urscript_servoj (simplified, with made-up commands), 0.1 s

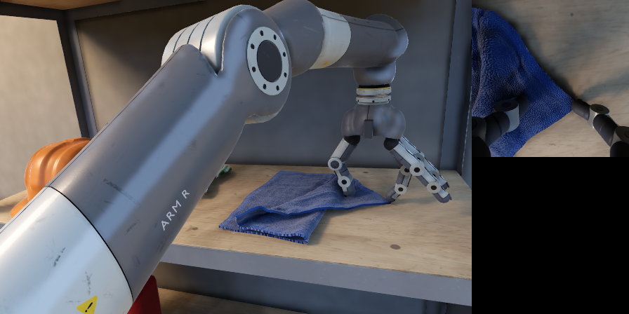R joints 16 51 -11 43 -25 105 43, 735 -245 26, 0 0 -100, -16 -99 0, 57, tips 0 -41 176, 30 125 157, 0 39 178, -30 125 157. Torso joints 785. Camera 57 -213 299, 90 34 -28, 33 -94 -8
servoj([0.2765, 0.8859, -0.1840, 0.7545, -0.4353, 1.8305, 0.7520])
rq_move(160)
set_thumb([0.000, -0.041, 0.176])
set_index([0.030, 0.125, 0.157])
set_middle([0.000, 0.039, 0.178])
set_ring([-0.030, 0.125, 0.157])
set_torso([0.785])

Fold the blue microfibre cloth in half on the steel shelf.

servoj([0.2761, 0.8842, -0.1833, 0.7610, -0.4310, 1.8205, 0.7579])
rq_move(159)
set_thumb([0.000, -0.042, 0.175])
set_middle([0.000, 0.040, 0.178])
